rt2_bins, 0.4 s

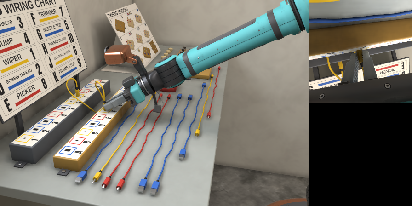R 764 50 52, 82 32 -48, -36 93 0, 11. Base. Camera 359 843 455, 28 -87 -41, -95 -31 0

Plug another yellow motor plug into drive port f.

0 127 128 128 128 127 128 190 128 128 128
